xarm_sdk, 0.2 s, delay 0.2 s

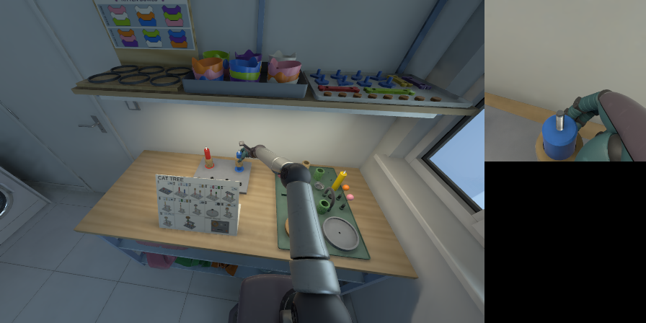R 820 269 134, 1 56 -83, 100 -1 1, 48, tips 15 16 124, 24 79 125, 6 79 124, -10 43 56, -22 41 51. Base. Camera 26 164 861, 72 8 -69, 11 -99 0
arm.set_servo_cartesian([820.1, 268.7, 134.1, 179.4, -33.9, 89.9])
arm.set_gripper_position(422)
arm.move_thumb(15.1, 16.2, 124.3)
arm.move_index(23.8, 79.1, 125.5)
arm.move_middle(6.2, 78.7, 124.5)
arm.move_ring(-10.4, 43.1, 55.9)
arm.move_little(-21.9, 41.4, 51.0)
base.move(0.0, 0.0, 0.0)

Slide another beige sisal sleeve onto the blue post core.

arm.set_servo_cartesian([819.7, 269.8, 91.3, 179.3, -33.9, 89.9])
arm.set_gripper_position(289)
arm.move_thumb(16.1, 36.1, 121.3)
arm.move_index(22.8, 69.0, 124.5)
arm.move_middle(6.2, 70.6, 123.5)
arm.move_ring(-10.6, 43.4, 55.4)
arm.move_little(-21.4, 41.3, 51.0)
